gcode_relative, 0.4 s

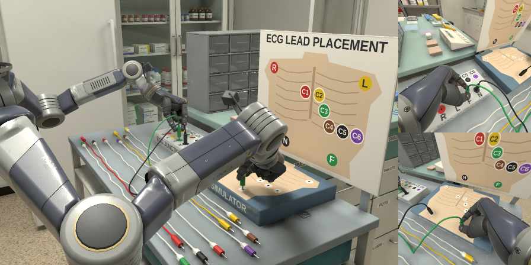R 571 -250 81, -11 59 -80, 99 14 -3, 0, tips 13 35 125, 16 57 126, 6 44 68, -10 42 60, -22 41 54. L 605 137 81, -15 -60 -78, -98 20 3, 0, tips 14 -36 124, 16 -58 126, 7 -44 67, -10 -42 59, -22 -40 54. Base. Camera 108 -844 422, 48 82 -31, 86 -51 -1

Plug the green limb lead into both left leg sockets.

T1 G91 G1 X-0.1 Y-0.2 Z-3.4
T1 M100 (thumb) -0.4 2.4 -1.2
T1 M100 (index) 0.0 -1.0 -1.0
T1 M100 (middle) 0.8 1.1 -2.8
T1 M100 (ring) 0.0 1.0 -3.4
T1 M100 (little) -0.5 1.2 -3.2
T2 G91 G1 X-0.3 Y-0.5 Z-3.8 A0.0 B0.0 C0.0 S0.0
T2 M100 (thumb) 0.1 -2.0 -0.1
T2 M100 (index) 0.0 1.3 -0.2
T2 M100 (middle) 0.0 -0.3 -1.9
T2 M100 (ring) 0.1 -0.9 -1.4
T2 M100 (little) -0.3 -1.2 -2.3
